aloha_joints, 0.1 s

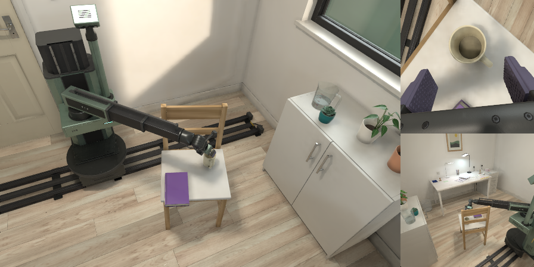R joints -43 200 194 30 -84 -79, 580 624 640, -26 44 -86, 86 51 0, 94. Torso joints 327. Base. Camera 1472 115 1870, -61 31 -73, 40 91 6
[-0.754, 0.200, 0.194, 0.531, -1.461, -1.381, 1.00, 0.327, 0.000, 0.000, 0.000]

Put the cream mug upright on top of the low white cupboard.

[-0.750, 0.199, 0.193, 0.549, -1.460, -1.386, 1.00, 0.300, 0.000, 0.000, 0.000]
